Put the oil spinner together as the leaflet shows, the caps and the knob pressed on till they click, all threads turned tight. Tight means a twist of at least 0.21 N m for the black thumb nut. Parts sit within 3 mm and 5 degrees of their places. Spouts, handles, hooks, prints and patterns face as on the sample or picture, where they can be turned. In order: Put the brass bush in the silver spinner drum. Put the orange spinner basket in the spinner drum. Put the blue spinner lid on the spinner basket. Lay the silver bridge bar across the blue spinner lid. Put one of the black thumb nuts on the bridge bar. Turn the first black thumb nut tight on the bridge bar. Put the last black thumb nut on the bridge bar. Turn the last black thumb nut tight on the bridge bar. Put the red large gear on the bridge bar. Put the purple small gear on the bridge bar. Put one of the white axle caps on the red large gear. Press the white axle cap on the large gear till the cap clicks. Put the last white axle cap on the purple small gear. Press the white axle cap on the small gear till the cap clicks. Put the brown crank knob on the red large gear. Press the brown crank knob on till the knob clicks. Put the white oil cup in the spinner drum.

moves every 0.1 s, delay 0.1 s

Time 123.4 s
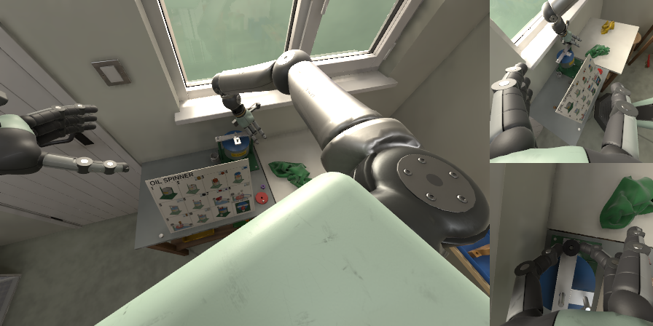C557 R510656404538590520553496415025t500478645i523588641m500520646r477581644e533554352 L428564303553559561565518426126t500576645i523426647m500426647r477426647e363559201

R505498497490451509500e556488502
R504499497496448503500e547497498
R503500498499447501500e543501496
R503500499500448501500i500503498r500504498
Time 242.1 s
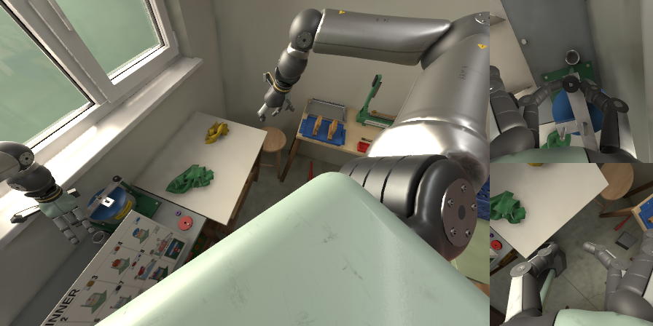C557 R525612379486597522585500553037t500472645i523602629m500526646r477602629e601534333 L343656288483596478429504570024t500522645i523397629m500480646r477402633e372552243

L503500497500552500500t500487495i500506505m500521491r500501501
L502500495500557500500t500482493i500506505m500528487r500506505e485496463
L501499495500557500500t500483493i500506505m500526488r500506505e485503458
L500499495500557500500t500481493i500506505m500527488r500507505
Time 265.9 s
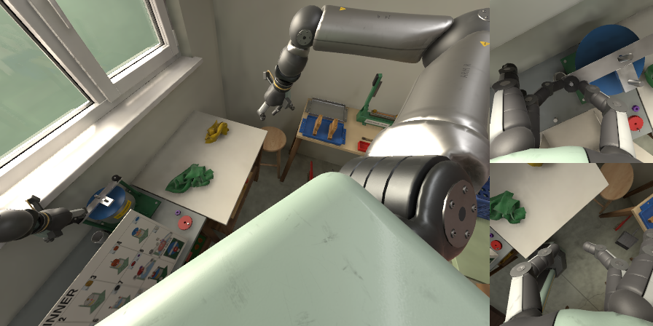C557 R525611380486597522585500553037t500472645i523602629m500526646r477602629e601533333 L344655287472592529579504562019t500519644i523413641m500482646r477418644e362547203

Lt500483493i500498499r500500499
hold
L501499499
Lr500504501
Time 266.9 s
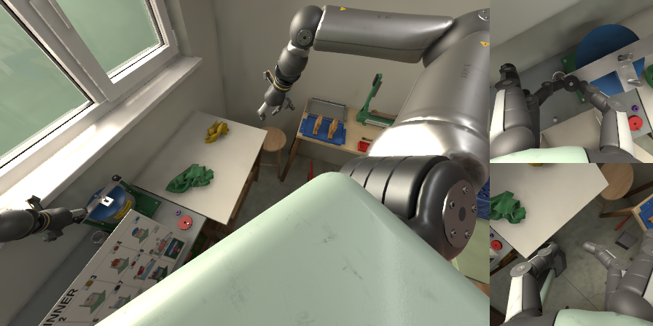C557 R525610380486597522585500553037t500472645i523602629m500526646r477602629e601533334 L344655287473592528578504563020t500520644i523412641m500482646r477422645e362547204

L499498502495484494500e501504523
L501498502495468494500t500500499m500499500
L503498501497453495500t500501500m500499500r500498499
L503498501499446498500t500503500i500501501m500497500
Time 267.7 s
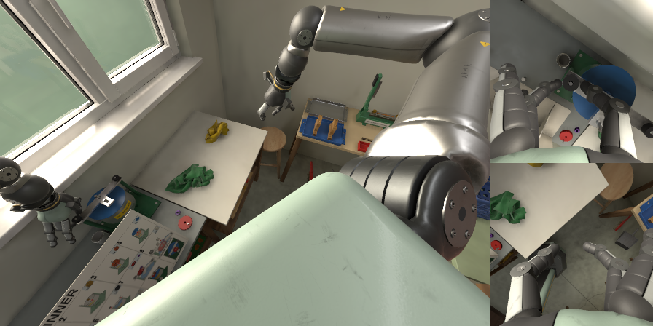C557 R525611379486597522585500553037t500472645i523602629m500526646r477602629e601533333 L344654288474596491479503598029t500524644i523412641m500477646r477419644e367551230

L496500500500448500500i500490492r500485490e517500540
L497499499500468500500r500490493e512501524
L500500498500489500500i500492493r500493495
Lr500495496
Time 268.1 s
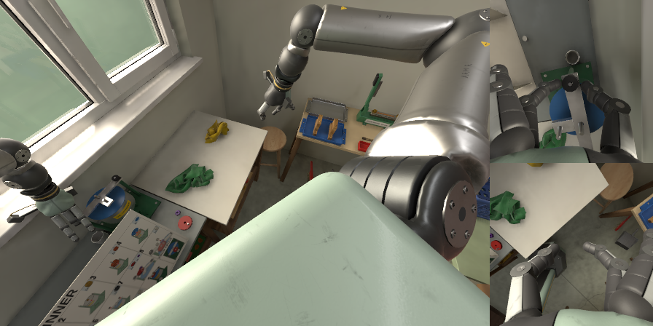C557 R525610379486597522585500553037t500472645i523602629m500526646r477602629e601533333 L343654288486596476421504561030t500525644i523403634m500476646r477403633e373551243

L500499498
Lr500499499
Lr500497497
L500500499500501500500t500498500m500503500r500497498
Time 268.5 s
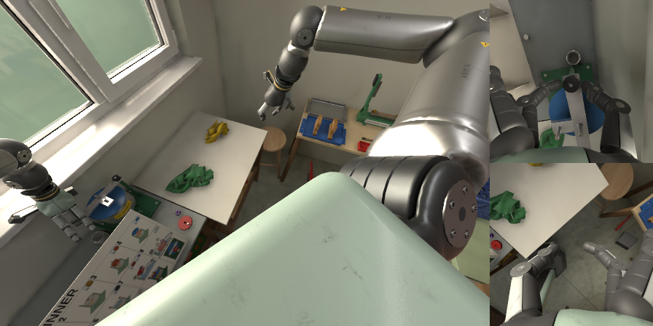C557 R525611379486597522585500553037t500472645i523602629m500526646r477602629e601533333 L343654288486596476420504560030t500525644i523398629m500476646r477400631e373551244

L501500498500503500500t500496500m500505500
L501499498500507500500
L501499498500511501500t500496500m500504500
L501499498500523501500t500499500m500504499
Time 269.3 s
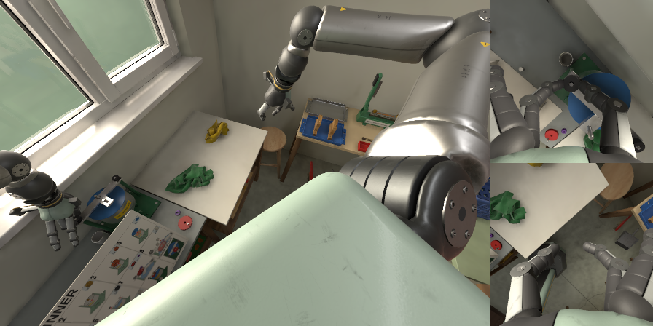C557 R525611379486597522585500553037t500472645i523602629m500526646r477602629e601533333 L344655288473596490478504598020t500520644i523402633m500482646r477402632e369546235

L500499495500557500500t500482493i500506505m500528487r500506505e488502458
L500499496502556503500i500507505r500507505e490502455
L499499496506553509500i500507504r500507504e492507445
L498499497508542510500i500506504r500507504
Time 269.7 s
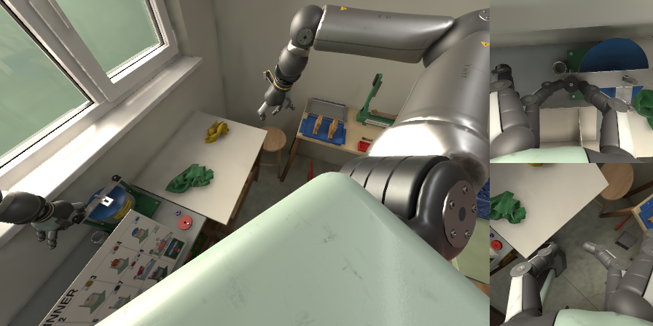C557 R525610379486597522585500553037t500472645i523602629m500526646r477602629e601533333 L344655287473595516558503582020t500520644i523409638m500482646r477409638e363547216

L498498498505521506500i500507504r500507504
L499498499501506502500i500507504r500507504
Li500504502r500507504
Li500503501
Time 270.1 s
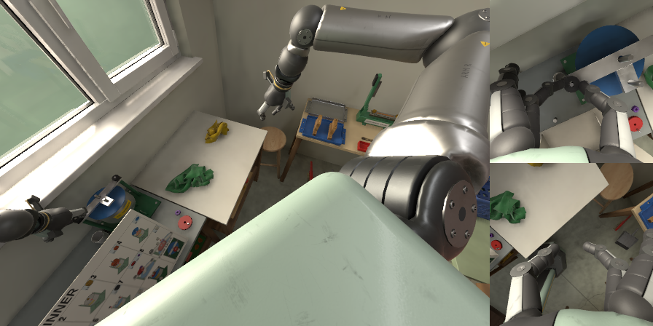C557 R525610380486597522585500553037t500472645i523602629m500526646r477602629e601533334 L344655287472592529578504562020t500520644i523417643m500482646r477417643e362549203

L499498500500498499500t500490496i500501500m500516494r500501500
L498497501499496498500t500499500i500499499m500502500r500497498
L498497501497492497500t500501500i500498499m500499500
L499497502495488495500
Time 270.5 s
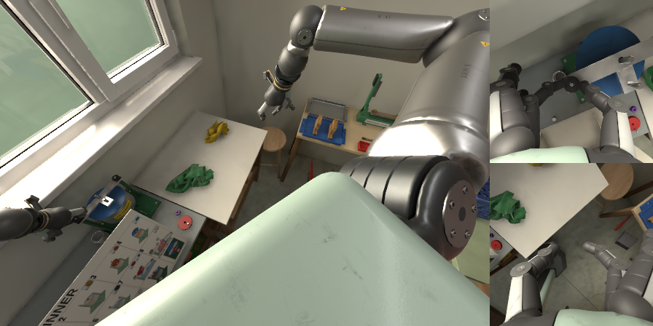C557 R525610380486597522585500553037t500472645i523602629m500526646r477602629e601533334 L344654288473592527576503565022t500521644i523418643m500482646r477419643e362548204

L500498502494478494500t500500499m500499499
L502498501495461494500t500501500
L503498501497449496500t500502500m500498500
L502498502499444498500t500503500m500498500
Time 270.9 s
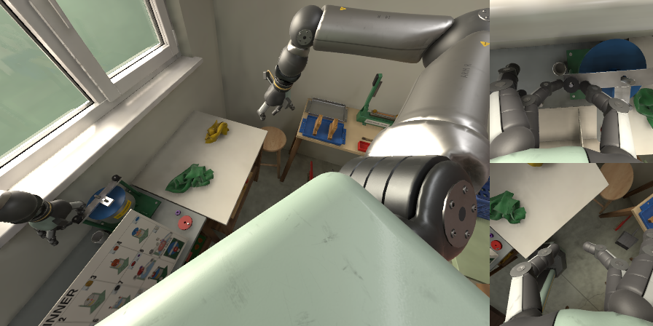C557 R525610379486597522585500553037t500472645i523602629m500526646r477602629e601533333 L344654288473596506532503595025t500523644i523417643m500479646r477417643e364549219

L501499502499444499500t500501500e512507545
L501500502499444500500
L500500501499443500500t500501500i500491495m500499500r500491495e517505544
L498502500499443500500i500490494r500490494e519499544
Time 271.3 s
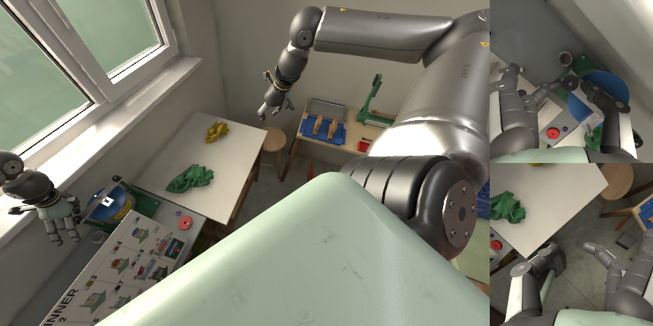C557 R525611379486597522585500553037t500472645i523602629m500526646r477602629e601533333 L344654289479596483450504586028t500524644i523415642m500478646r477415642e369552236

Re498500501 L496500500500455501500i500488492m500499500r500489493e517498535
L498498499500477501500i500490493r500490493
Li500492494r500492494
L500501497500500500500
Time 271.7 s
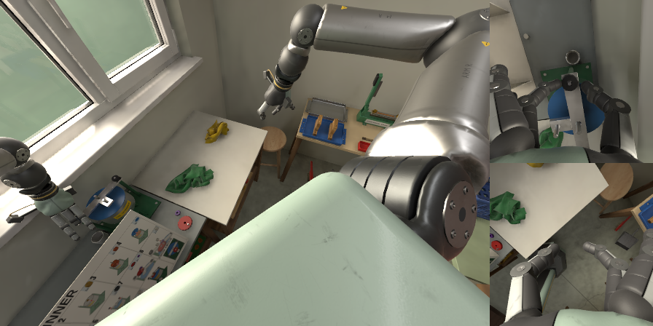C557 R525610379486597522585500553037t500472645i523602629m500526646r477602629e601533333 L343654288487596476419504559030t500525644i523401632m500477646r477402633e373551244

Li500498498r500497497
L500500499i500497497r500497498
L501500499500501500500t500498501i500496496m500502501r500497497
L502500498500504500500t500496501m500504501r500498498
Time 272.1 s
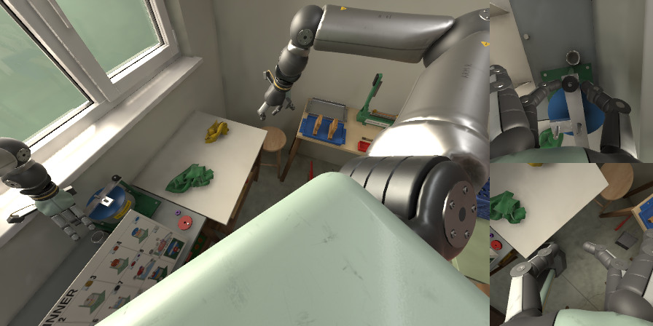C557 R525610379486597522585500553037t500472645i523602629m500526646r477602629e601533333 L343654289487596476419504559030t500525644i523401633m500477646r477399630e373551245

L502500498500508500500
L502500498500512500500t500499499m500503499
L502500498501522500500t500493498i500497498m500511496r500502502
L502500498501539500500t500487495i500501500m500520492r500504504
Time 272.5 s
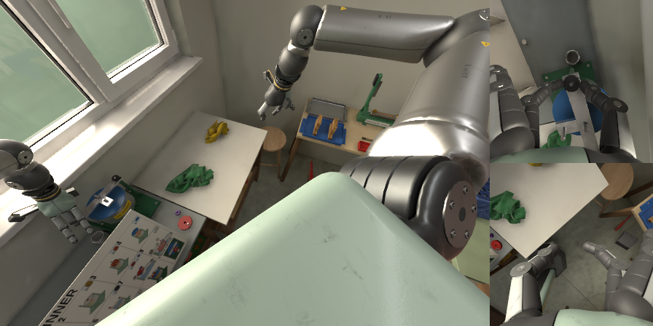C557 R525610379486597522585500553037t500472645i523602629m500526646r477602629e601533333 L343654289483596478430504571024t500522645i523401633m500480647r477398629e372550243

L503499497500552500500t500481492i500504503m500528487r500506505
L503499496500557500500i500506505m500528487r500506505e486496465
L502499496501556500500t500482493i500506505m500529487r500506505e485504457
L500499496501556500500i500507505m500528487r500507505e488500457
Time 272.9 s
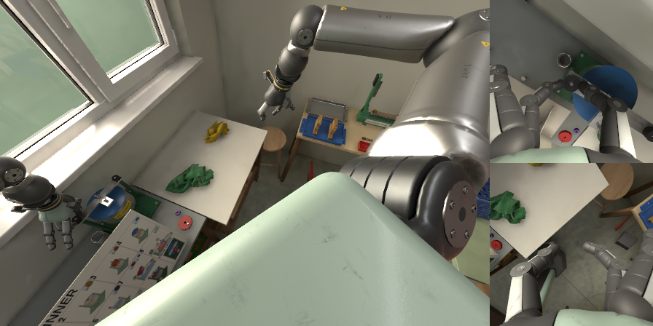C557 R525610379486597522585500553037t500472645i523602629m500526646r477602629e601533333 L344655288473596495497504600019t500520644i523405635m500482646r477404634e367546231

L500499496502556503500r500507505e490501456
L499499496506553508500i500504503m500527488r500507504e492506446
L498499497508544510500t500483493i500504503m500526488r500507504e494506452
L498498498505523507500r500507504
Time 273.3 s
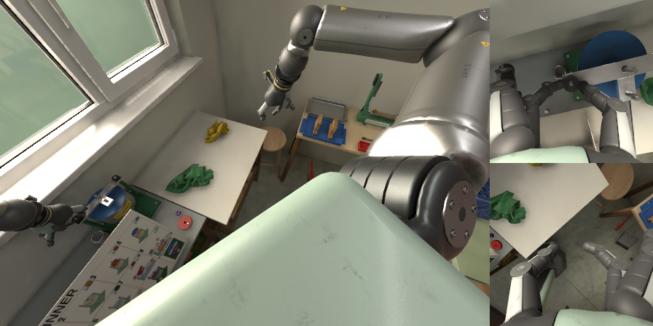C557 R525610379486597522585500553037t500472645i523602629m500526646r477602629e601533334 L344655287473593526574503567019t500520644i523411640m500482646r477413640e362548205

L499498500502507502500t500484494i500501500m500525489r500507504
Li500499499r500506503
Lm500524490
L499498500500499500500t500490497i500497498m500515495r500501500
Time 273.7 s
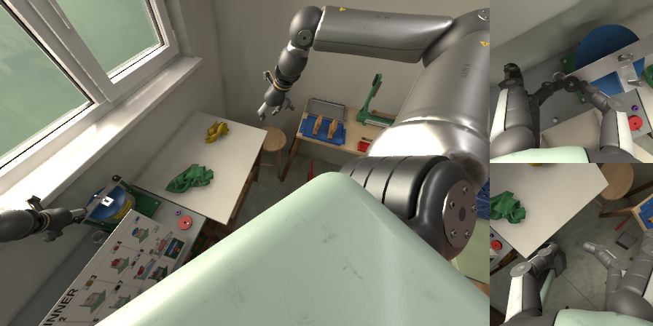C557 R525611380486597522585500553037t500472645i523602629m500526646r477602629e601533334 L344655287473592529579504562019t500520644i523416643m500482646r477419644e362548203

L499498500499496499500t500498499i500498499m500503499r500498499
L499498501497493497500t500501500m500499500r500497499
L500498501495488495500
L500498501494479494500t500501500
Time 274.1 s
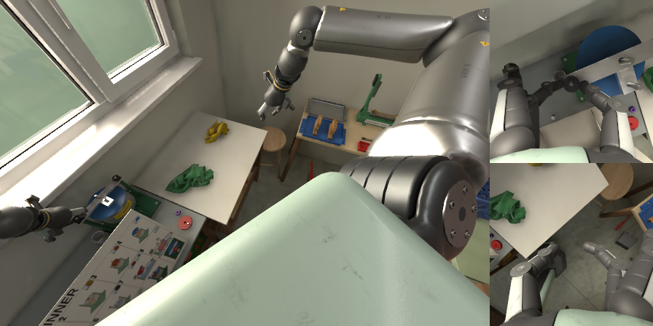C557 R525611380486597522585500553037t500472645i523602629m500526646r477602629e601533334 L344655288474593525574503567023t500522645i523415642m500480646r477418643e362548205

L502498501495463494500m500500499
L503497501497450496500t500503500i500499499m500497500r500499499
L503498502499445498500m500498499
L501499502499443499500e511507546
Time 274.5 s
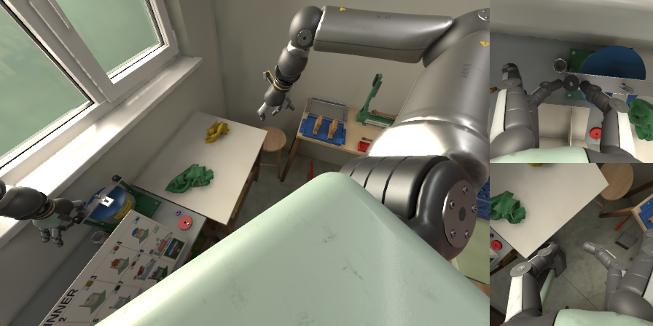C557 R525611379486597522585500553037t500472645i523602629m500526646r477602629e601533333 L344654288473596504525503597027t500523645i523415642m500478646r477417643e364549218

L500499502499443500500i500494496m500499500r500491494
L499499502499444500500i500487492r500487492e516507544
L498502500500444500500i500482487m500499501r500487492e518502541
L497501499500453501500i500486489r500490493e516498536
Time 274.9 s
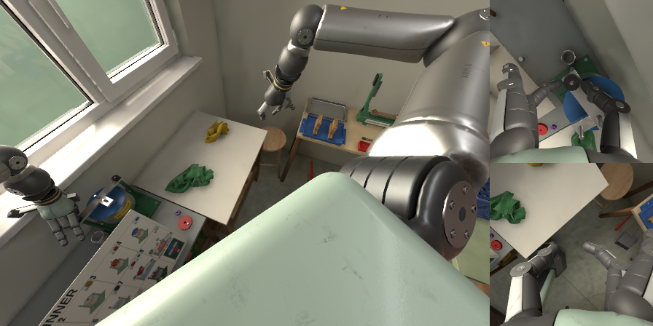C557 R525610379486597522585500553037t500472645i523602629m500526646r477602629e601533333 L344654288480596482444504582030t500525645i523411640m500477646r477407637e369551236

L498499499500475500500t500501500i500492494r500493494
L500499499500493500500i500495495
Lr500496496
hold
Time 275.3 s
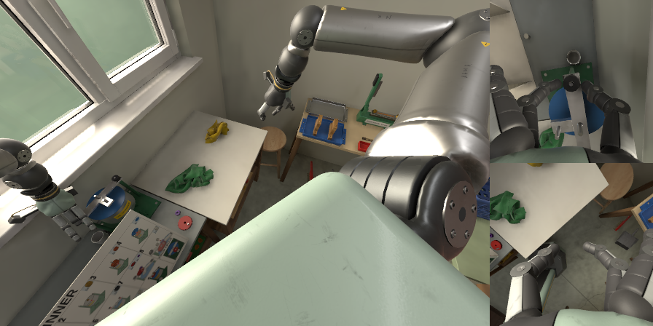C557 R525610379486597522585500553037t500472645i523602629m500526646r477602629e601533333 L343654288486596476420504559031t500525645i523400631m500477647r477401632e373551244

hold
L499500498500503500500t500499500i500499499m500501500r500497497
L499499498500506500500t500496500m500505500
L500499498500510500500t500495500
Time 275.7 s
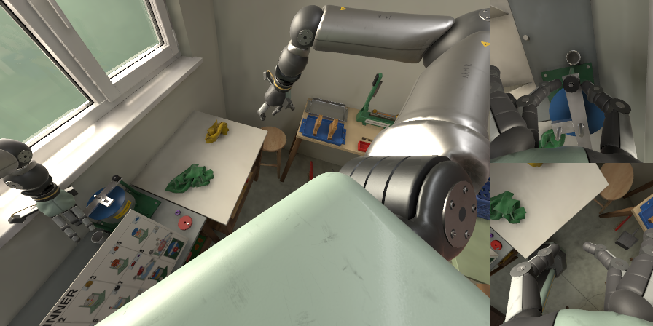C557 R525610379486597522585500553037t500472645i523602629m500526646r477602629e601533333 L343654288486596476421504562030t500525645i523398629m500477647r477401632e373551244

L502499498500516500500m500504500
L502499498501532500500t500499500m500503499
L503499498501548500500t500493498i500501502m500512496r500498498
L503500496501555500500t500486495i500503503m500523490r500501501e486493466
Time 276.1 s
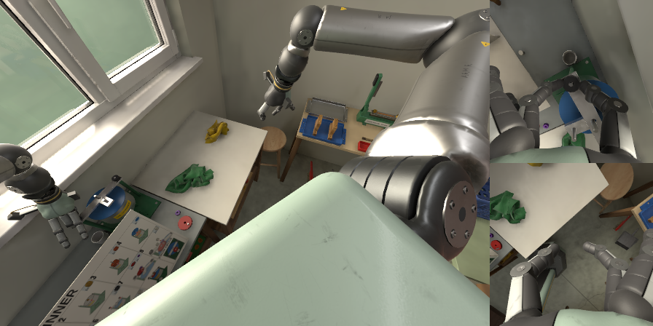C557 R525610379486597522585500553037t500472645i523602629m500526646r477602629e601533333 L343654288478596483449504586023t500522645i523398629m500480647r477401633e371548240

L502500496501557500500t500482492i500506505m500529486r500504503e485501459
L501499495500557500500i500506505m500527487r500505504
L500499495501557502500t500481493i500506505r500506504
L499499496504554506500i500506505r500506504e491504451
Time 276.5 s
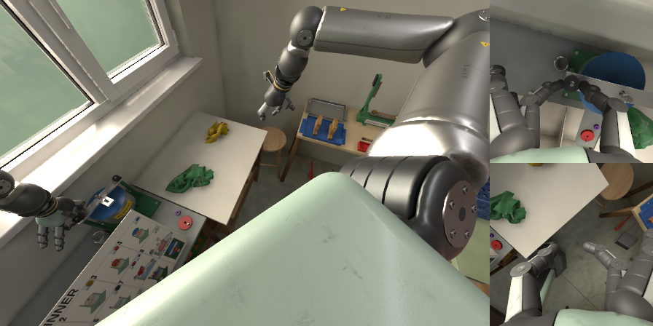C557 R525611379486597522585500553037t500472645i523602629m500526646r477602629e601533333 L344655287473596509541503591020t500520644i523404634m500483646r477407637e364545219

L498499496508549510500t500481492i500507505m500528487r500505503
L498498497507532508500t500482493i500507504m500527488r500506504
L499498498503513504500i500507504r500506504
Lt500482493i500507504m500525489
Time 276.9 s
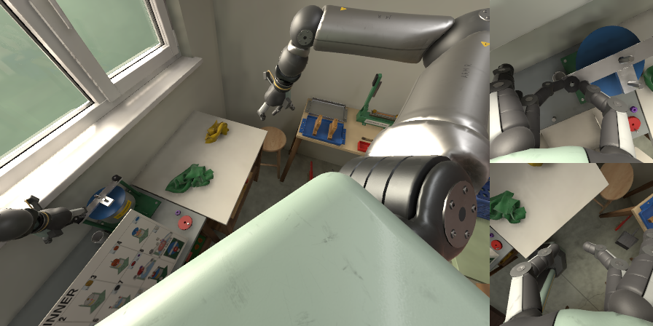C557 R525610380486596522585500553037t500472645i523602629m500526646r477602629e601533334 L344655288473592529578503562020t500521645i523412640m500483646r477414641e362547204

Lt500483493i500507504m500524489r500502501
Lt500486495i500505503m500519492
L499497500499497499500t500495499i500499499m500508498r500499499
L499496501498494498500t500501500i500496497m500500501e500503510
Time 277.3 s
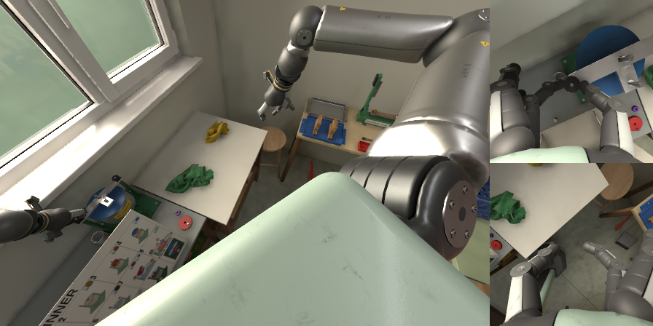C557 R525611379486597522585500553037t500472645i523602629m500526646r477602629e601533333 L344655287473592529578503563020t500521645i523418643m500483646r477416643e362547203

L499496502496490496500m500499500e500505516
L500496501495486495500
L501498501495479494500t500501499m500499499
L501500501496472495500t500503500i500498499m500497500r500499500
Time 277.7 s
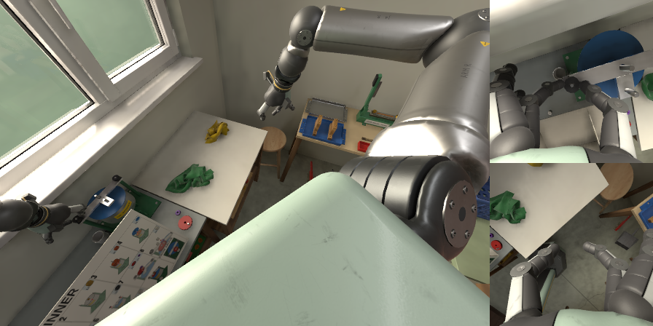C557 R525611380486597522585500553037t500472645i523602629m500526646r477602629e601533334 L343654288474595517562503578023t500522645i523414640m500482646r477415642e362549211

L501501500498468497500i500496498m500496500r500497498
L501501500499468499500t500502500i500495497r500495497
L501501499499479500500i500495497m500498500r500495497
Li500492495m500498500r500491493
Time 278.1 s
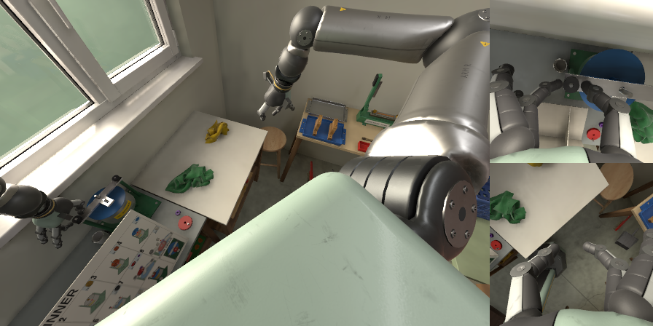C557 R525611379486597522585500553037t500472645i523602629m500526646r477602629e601533333 L343654288473596504525504597029t500525645i523409638m500478646r477410639e364550220

L500499499500499500500i500493495r500492494
Li500492494r500492494
Li500494495
L500501499r500493494
